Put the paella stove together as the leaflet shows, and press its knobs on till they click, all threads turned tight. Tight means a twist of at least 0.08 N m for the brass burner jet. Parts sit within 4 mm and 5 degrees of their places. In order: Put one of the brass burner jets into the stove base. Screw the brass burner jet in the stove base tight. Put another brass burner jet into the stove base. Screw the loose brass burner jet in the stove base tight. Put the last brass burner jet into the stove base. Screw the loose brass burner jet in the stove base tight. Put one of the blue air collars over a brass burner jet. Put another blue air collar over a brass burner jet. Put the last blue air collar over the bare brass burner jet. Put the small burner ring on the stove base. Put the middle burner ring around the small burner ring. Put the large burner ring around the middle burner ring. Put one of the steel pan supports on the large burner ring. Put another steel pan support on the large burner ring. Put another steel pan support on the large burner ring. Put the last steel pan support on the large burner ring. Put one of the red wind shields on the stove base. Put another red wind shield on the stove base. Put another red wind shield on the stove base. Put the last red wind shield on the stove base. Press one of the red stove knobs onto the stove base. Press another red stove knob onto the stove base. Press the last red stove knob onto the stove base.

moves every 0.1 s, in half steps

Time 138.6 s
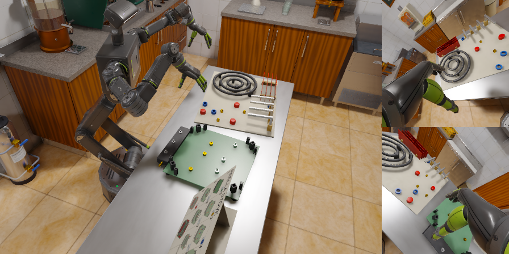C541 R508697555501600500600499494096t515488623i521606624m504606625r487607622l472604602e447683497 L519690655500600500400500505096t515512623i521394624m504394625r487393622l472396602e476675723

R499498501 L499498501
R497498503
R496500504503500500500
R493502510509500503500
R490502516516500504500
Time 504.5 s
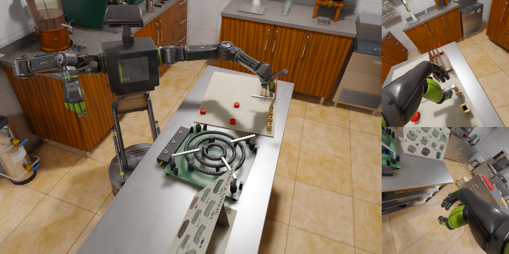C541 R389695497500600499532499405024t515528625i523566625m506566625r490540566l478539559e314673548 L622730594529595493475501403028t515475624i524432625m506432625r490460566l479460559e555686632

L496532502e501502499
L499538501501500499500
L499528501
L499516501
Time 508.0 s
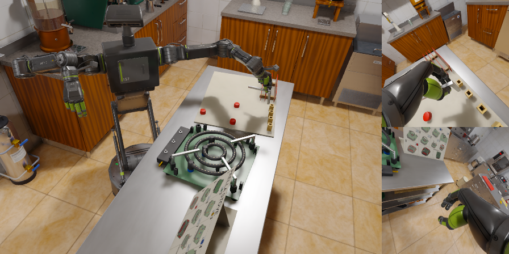C541 R389695497500600499532499405024t515528625i523566625m506566625r490540566l478539559e314673548 L611721588524596484446500416007t515464624i524443625m506443625r490458556l478458550e554687641

L435476452502570504500
L442484450502572504500
L448490450502572504500
L451492450502572504500
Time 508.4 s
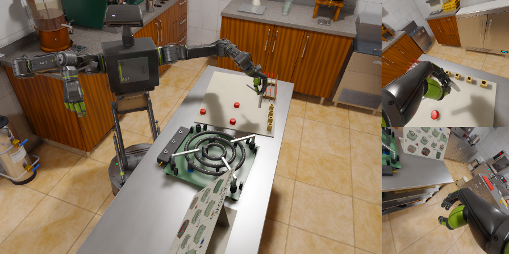C541 R389695497500600499532499405024t515528625i523566625m506566625r490540566l478539559e314673548 L599718576511597476410499456007t515464624i524443625m506443625r490457556l478458550e553690648

L452494451502572504500
L452496454502572504500
L451496456503574503500
L451496459503574503500
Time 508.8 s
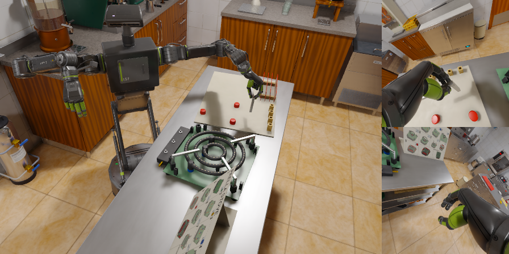C541 R389695497500600499532499405024t515528625i523566625m506566625r490540566l478539559e314673548 L588718566495597477400497509007t515464624i524443625m506443625r490457556l478458550e553692651

L450496463503572503500
L448496464504570501500
L447496466504572501500
L446496467503572500500
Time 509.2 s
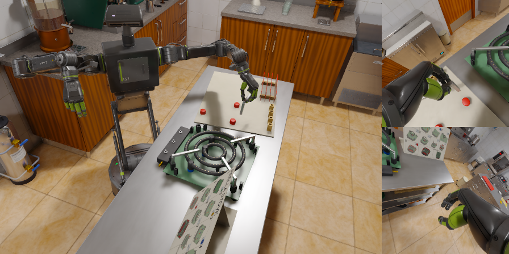C541 R389695497500600499532499405024t515528625i523566625m506566625r490540566l478539559e314673548 L577718558484598487419495558007t515464624i524443625m506443625r490457556l478458550e553692652

L443496470503572500500
Re499500501 L441496472504574498500e502482483
L441496474504574498500
L441492474503572497500
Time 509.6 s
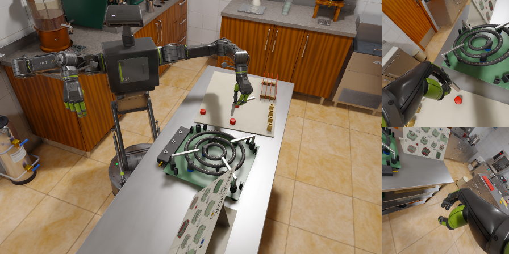C541 R389695497500600499532499405024t515528625i523566625m506566625r490540566l478539559e314673548 L565718552481598499461493592007t515464624i524443625m506443625r490457556l478458550e553689648

L437498476503572497500
L436496477503572497500
L436496480501572496500
L433496480501572496500t504478491i498511496m500512494r500499500e500474450
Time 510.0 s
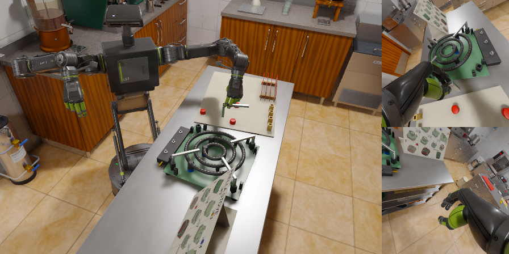C541 R389695497500600499532499405024t515528625i523566625m506566625r490540566l478539559e314673548 L551718547487599510514492599007t515464624i524443625m506443625r490457556l478458550e554685639

L430496480501572496500e497472448
L427494480501572496500e496476444
L423498479500572494500e494480436
L420498479498572496500e490478435
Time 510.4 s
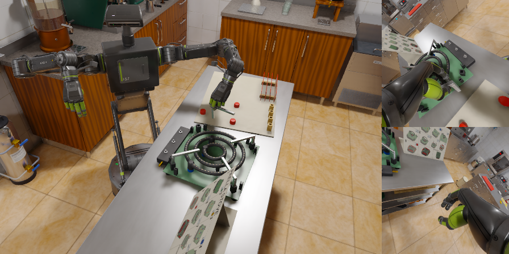C541 R389694497500600499532499405024t515528625i523566625m506566625r490540566l478539559e314673548 L536718542498599515562489578007t516464624i524443625m507443625r490457556l478458550e553680627

L416498478498570496500
L413496478498568496500
L416498478497562497500
L439510486499542499500
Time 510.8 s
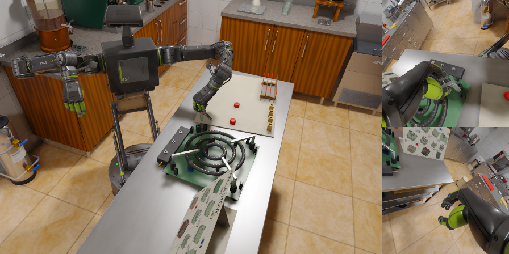C541 R389695497500600499532499405024t515528625i523566625m506566625r490540566l478539559e314673548 L519718537507599513591488540007t516464624i524443625m507443625r490457556l478458550e550676612

L466520495500520500500
L487516499
hold
L500498503
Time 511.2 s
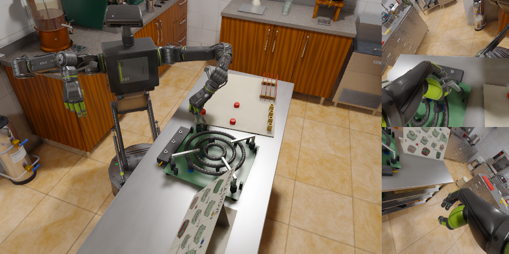C541 R389695497500600499532499405024t515528625i523566625m506566625r490540566l478539559e314673548 L516721536508599513593488536007t516464624i524443625m507443625r490457556l478458550e549677608

hold
hold
hold
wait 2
L503498503499502499500
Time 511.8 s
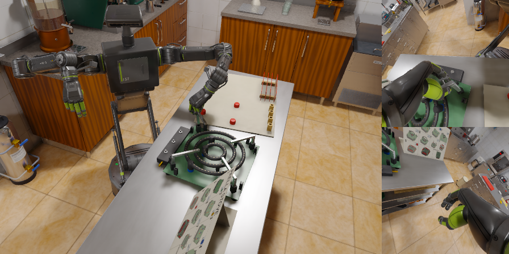C541 R389695497500600499532499405024t515528625i523566625m506566625r490540566l478539559e314673548 L516722537508599513593488536007t516464624i524443625m507443625r490457556l478458550e549677608

hold
L502496504
hold
hold
L499498501
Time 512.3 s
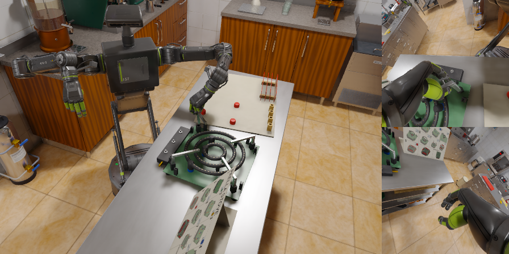C541 R389695497500600499532499405024t515528625i523566625m506566625r490540566l478539559e314673548 L516721537508599512593488535007t516464624i524443625m507443625r490457556l478458550e549678609

L500502500497498500500
L500506500494496500500
L501508501492496500500
L500508503e502498507
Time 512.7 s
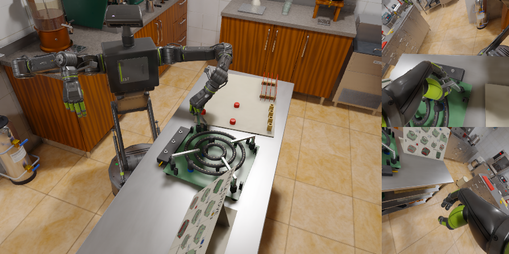C541 R389695497500600499532499405024t515528625i523566625m506566625r490540566l478539559e314673548 L517723536508599509592489537007t516464624i524443625m507443625r490457556l478458550e550679610

L499506501
L494502503
L493498504
L492498506
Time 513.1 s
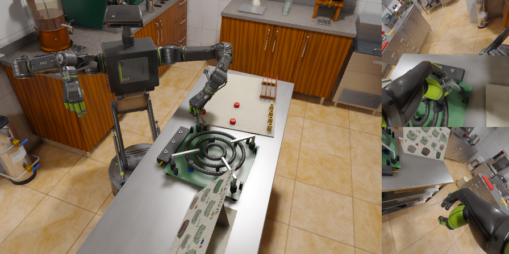C541 R389695497500600499532499405024t515528625i523566625m506566625r490540566l478539559e314673548 L516724537508599509592489538007t516464624i524443625m507443625r490457556l478458550e550678611

L494500506501500501500
L500502503502500504500
L506504500503500508500
L508504497504500510500
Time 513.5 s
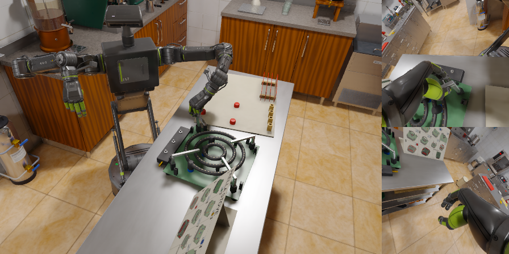C541 R389695497500600499532499405024t515528625i523566625m506566625r490540566l478539559e314673548 L516725537505599510592492537006t516464624i524443625m507443625r490457556l478458550e550679611

L508502497503500508500
L508502497503500508500
L510502498504500507500
L508504497504500507500
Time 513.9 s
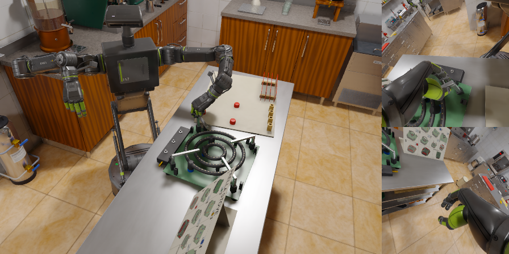C541 R389695497500600499532499405024t515528625i523566625m506566625r490540566l478539559e314673548 L518727536499599513593496537006t516464624i524443625m507443625r490457556l478458550e550681609

L508504497503500508500
L508506500503500508500
L506506500503500506500
L503508500
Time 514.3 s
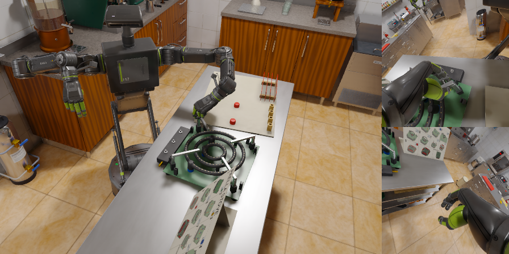C541 R389695497500600499532499405024t515528625i523566625m506566625r490540566l478539559e314673548 L519728535493599516593500537006t516464624i524443625m507443625r490457556l478458550e550682607

L501508501501500501500t504479492m498513494
L500508503
L499508501
L499508501
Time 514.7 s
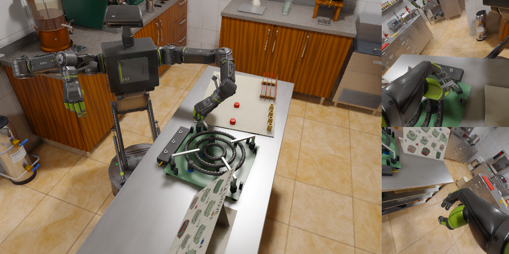C541 R389695497500600499532499405024t515528625i523566625m506566625r490540566l478539559e314673548 L519731535492598517593501537007t517465624i524443625m507444625r490457556l478458550e550684607

L499508501
L500508503
L500510503
L499510501
